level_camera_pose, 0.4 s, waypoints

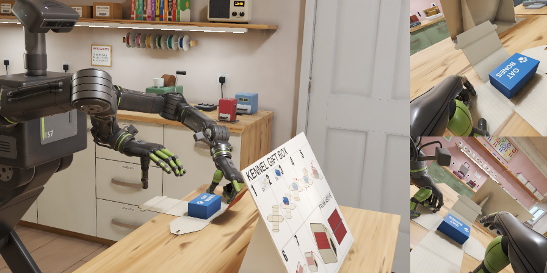R -100 434 1404, 44 87 -20, 80 -49 -36, 96, tips 15 -21 118, 21 110 123, 4 109 124, -13 109 121, -28 98 106. L 63 529 1492, -27 93 -26, -72 -1 69, 31, tips 15 -15 108, 16 -79 108, 6 -44 74, -10 -40 66, -21 -39 59. Base. Camera 529, 1 22 98, 100 -3 0
R475608601544587480580451464096t500500500i500500500m500500500r500500500l500500500 L516632623473593474428499569031t500500500i500500500m500500500r500500500l500500500 B500500500

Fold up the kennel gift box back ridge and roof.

R467619611533593484585463462085t500514506i500478503m500480501r500480501l500495502 L515635623473593474428498569032t497501502i499501500
